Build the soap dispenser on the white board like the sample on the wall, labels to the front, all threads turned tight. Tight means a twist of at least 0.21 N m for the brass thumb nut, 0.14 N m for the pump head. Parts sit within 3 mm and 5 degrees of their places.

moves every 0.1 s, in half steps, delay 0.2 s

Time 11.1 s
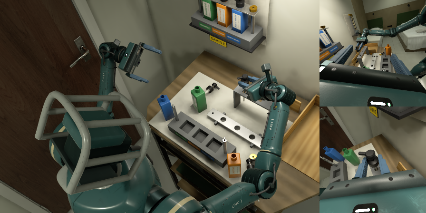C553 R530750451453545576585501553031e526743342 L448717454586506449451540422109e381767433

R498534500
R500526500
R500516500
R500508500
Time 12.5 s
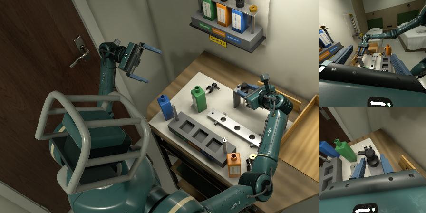C553 R530762451453545576585501552042e524747342 L448717454586506449451540422109e381767433

R508478485
R508458475
R504446468500502500530
R484442465498502500500
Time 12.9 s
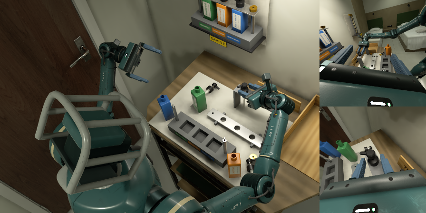C553 R531759449453545576585501552042e525746341 L448717454586506449451540422109e381767433

R458450469496502499500
R429468480
R409486492497502497500
R401496501497502497500
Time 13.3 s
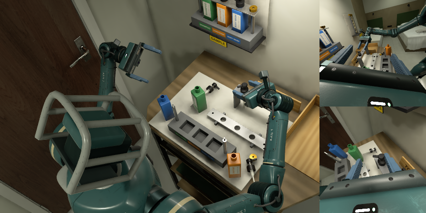C553 R525747442455547576586501551069e529746333 L448717454586506449451540422109e381767433

R402502505497500497500
R405512510496500499500e479520518
R416518516496502499500
R429524522
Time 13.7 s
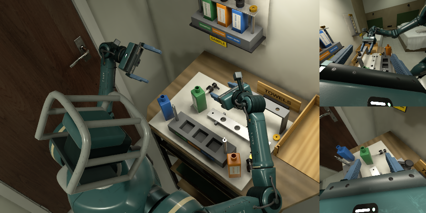C553 R504747442457550575587500550072e528749331 L448717454586506449451540422109e381767433

R448528520
R467526517
R484520515
R493514511
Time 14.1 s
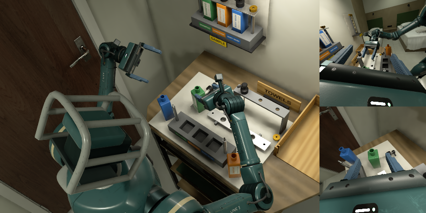C553 R490752446457551575587501549072e523753336 L448717454586506449451540422109e381767433

R497508505
hold
R500502500
hold
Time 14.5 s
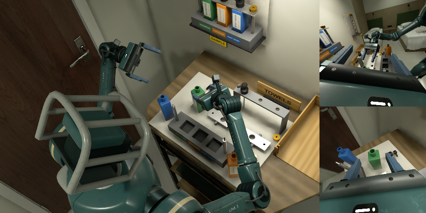C553 R489754448457551575587501549072e521754338 L448717454586506449451540422109e381767433

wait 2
Re508488500
Re524470496
Re534458494
R502500500e534454494
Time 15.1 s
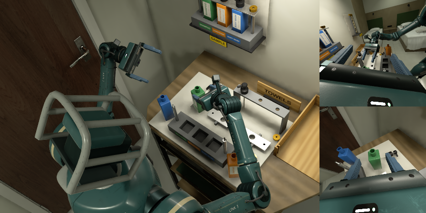C553 R489755448457551575587501549072e522754337 L448717454586506449451540422109e381767433

Re532450495
R502498499e528450495
R502500499e519466497
hold
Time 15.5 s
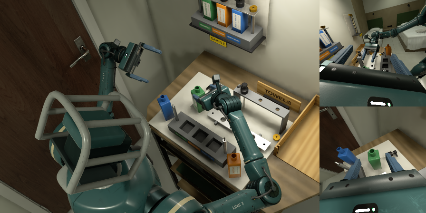C553 R489755448457551575587501549072e529744336 L448717454586506449451540422109e381767433

hold
hold
hold
R497506505499502498500
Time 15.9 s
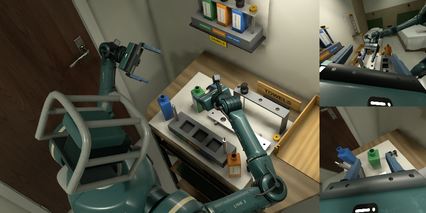C553 R489755448457551575587501549072e531740336 L448717454586506449451540422109e381767433

R493514511
R485526519
R481538528
R479546534
